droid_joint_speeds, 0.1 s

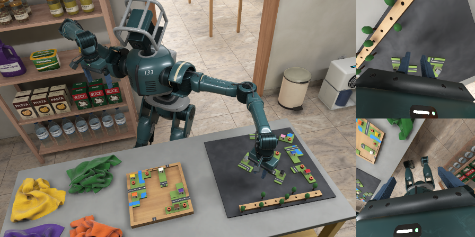R joints 149 17 -106 86 -35 99 -116, 350 -42 405, 0 0 -100, 0 -100 0, 110. L joints 82 98 -84 68 -89 89 -46, 278 706 90, 0 0 -100, -27 -96 0, 28. Torso joints 361. Base. Camera 1008 798 1090, -60 -40 -69, -49 87 -8

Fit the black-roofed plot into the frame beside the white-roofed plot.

[0.00, 0.00, 0.00, 0.02, 0.00, -0.02, 0.01, 0.00, 0.07, 0.10, -0.11, -0.61, 0.05, -0.03, -0.36, 0.74, 0.006, 0.000, 0.000, 0.00]
